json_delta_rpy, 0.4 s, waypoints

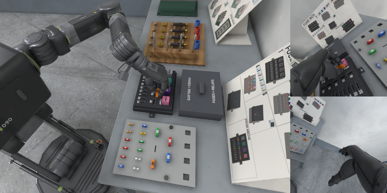R 396 -184 322, 0 0 -100, 100 0 0, 96, tips 15 -12 123, 21 106 124, 4 106 125, -13 107 122, -28 104 102. L 486 315 90, 4 0 -100, -96 -26 -4, 4, tips 15 -38 124, 24 -56 125, 6 -57 125, -10 -42 57, -22 -41 51. Base. Camera 663 -86 655, -30 51 -81, 90 43 -6

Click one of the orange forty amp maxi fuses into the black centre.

{"right": {"position": {"x": -0.1, "y": 0.4, "z": 0.0}, "rotation": {"roll": 0.0, "pitch": -0.1, "yaw": 0.0}}, "left": {"position": {"x": -38.2, "y": 99.5, "z": -1.3}, "rotation": {"roll": 0.1, "pitch": 0.2, "yaw": 0.0}, "grip": 0.00, "thumb": {"thumb_x": 2.1, "thumb_y": -18.0, "thumb_z": -7.0}, "index": {"index_x": -2.2, "index_y": 9.2, "index_z": -3.7}, "middle": {"middle_x": -0.6, "middle_y": 8.1, "middle_z": -4.2}, "ring": {"ring_x": -0.5, "ring_y": -0.6, "ring_z": -0.7}, "little": {"little_x": 0.2, "little_y": -0.5, "little_z": -0.5}}, "base": {"forward": 0.1, "left": 0.0, "turn_left": 0.0}}
